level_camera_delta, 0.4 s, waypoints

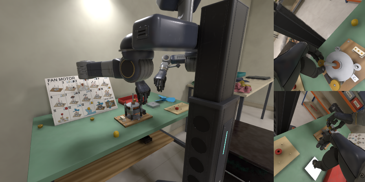R 178 236 923, 0 100 0, -55 0 -84, 40, tips 15 19 124, 24 74 125, 6 74 125, -10 41 66, -21 39 59. L 21 274 757, 1 99 12, -42 -10 90, 17, tips 15 -28 124, 24 -61 126, 6 -60 125, -10 -43 56, -22 -42 51. Base. Camera 388, 0 26 97, 100 2 0

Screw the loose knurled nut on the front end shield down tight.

R500500500500499500499t500501500i500500500m500500500r500500498l501500500 L501493501500438501507t500503500i500497500m501497500r501501501l500500500 B500500500
